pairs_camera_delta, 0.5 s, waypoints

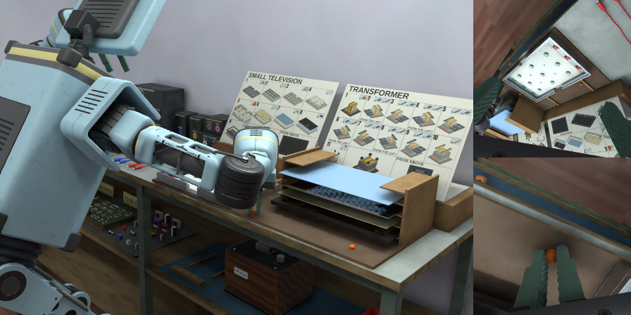R 50 149 1408, -2 96 28, -99 -5 10, 12. L -396 -299 1655, 41 91 6, 24 -17 96, 110. Base. Camera 1353, 3 -96 -28

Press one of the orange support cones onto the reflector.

R: position x=-20 y=-45 z=+26 rotation rx=-0.2 ry=+0.0 rz=+0.4 grip=-5
